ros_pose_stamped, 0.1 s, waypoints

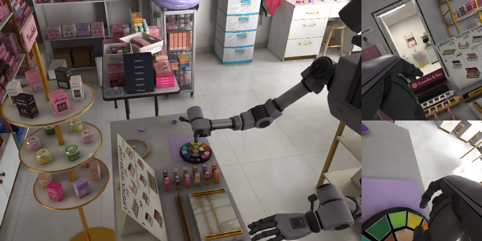R 473 -512 43, 10 12 -99, -78 -60 -15, 18, tips 15 23 108, 23 69 110, 5 43 74, -11 40 66, -27 38 59. L 571 190 222, 43 -33 -84, -86 13 -49, 96, tips 15 12 123, 26 -105 124, 5 -106 125, -16 -106 122, -40 -102 103. Base. Camera 1058 655 1102, -31 -75 -58, -93 38 0
right_pose: {position: {x: 0.4730, y: -0.5118, z: 0.0430}, orientation: {x: -0.895, y: 0.439, z: -0.018, w: 0.075}}
right_gripper: {position: 0.0182}
right_thumb: {thumb_x: 0.0154, thumb_y: 0.0231, thumb_z: 0.1082}
right_index: {index_x: 0.0229, index_y: 0.0694, index_z: 0.1096}
right_middle: {middle_x: 0.0050, middle_y: 0.0433, middle_z: 0.0742}
right_ring: {ring_x: -0.0113, ring_y: 0.0401, ring_z: 0.0657}
right_little: {little_x: -0.0271, little_y: 0.0380, little_z: 0.0589}
left_pose: {position: {x: 0.5707, y: 0.1900, z: 0.2220}, orientation: {x: -0.598, y: 0.749, z: -0.277, w: 0.067}}
left_gripper: {position: 0.0960}
left_thumb: {thumb_x: 0.0150, thumb_y: 0.0120, thumb_z: 0.1231}
left_index: {index_x: 0.0259, index_y: -0.1054, index_z: 0.1244}
left_middle: {middle_x: 0.0050, middle_y: -0.1062, middle_z: 0.1253}
left_ring: {ring_x: -0.0161, ring_y: -0.1063, ring_z: 0.1217}
left_little: {little_x: -0.0397, little_y: -0.1020, little_z: 0.1032}
base: {forward: 0.0000, left: 0.0000, turn_left: 0.000}

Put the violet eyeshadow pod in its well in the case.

right_pose: {position: {x: 0.4728, y: -0.5142, z: 0.0438}, orientation: {x: -0.895, y: 0.439, z: -0.018, w: 0.074}}
right_thumb: {thumb_x: 0.0147, thumb_y: 0.0242, thumb_z: 0.1082}
right_index: {index_x: 0.0226, index_y: 0.0692, index_z: 0.1095}
right_middle: {middle_x: 0.0050, middle_y: 0.0434, middle_z: 0.0733}
right_ring: {ring_x: -0.0114, ring_y: 0.0401, ring_z: 0.0658}
right_little: {little_x: -0.0274, little_y: 0.0380, little_z: 0.0585}
left_pose: {position: {x: 0.5706, y: 0.1882, z: 0.2222}, orientation: {x: -0.597, y: 0.750, z: -0.277, w: 0.069}}
base: {forward: -0.0058, left: -0.0243, turn_left: 0.028}
